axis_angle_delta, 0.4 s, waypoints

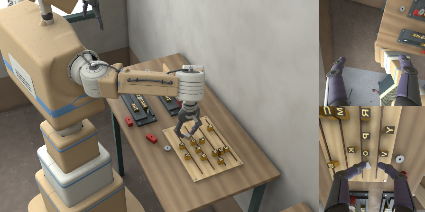R 356 -368 53, 0 1 -100, -97 25 1, 27, tips 0 -22 146, 0 22 147. L 346 298 276, 0 0 -100, 0 -100 0, 126, tips 0 75 146, 0 -74 147. Base. Camera -433 -1168 1239, 46 57 -68, 78 -63 0

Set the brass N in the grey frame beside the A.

right position: 2.7 -16.0 -0.6; rotation: -0.90 -0.44 -0.03 0.4; gripper: 2.7; thumb: 0.0 0.0 0.0; index: 0.0 0.0 0.0
left position: 0.0 0.0 0.0; rotation: 1.00 0.02 -0.03 0.1
base: 0.0 0.0 0.0
